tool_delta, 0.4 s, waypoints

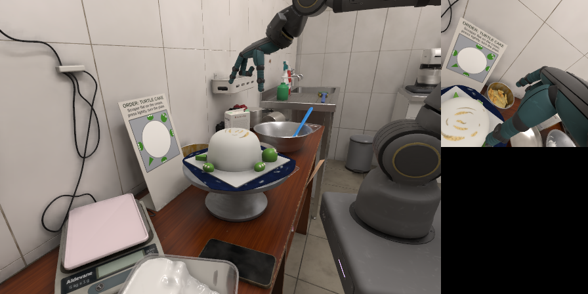R 60 56 587, -23 97 -4, -67 -13 73, 61, tips 13 -10 103, 13 89 104, 6 37 62. Base. Camera 1182, -1 35 94, 100 3 0

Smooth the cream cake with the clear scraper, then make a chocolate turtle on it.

done
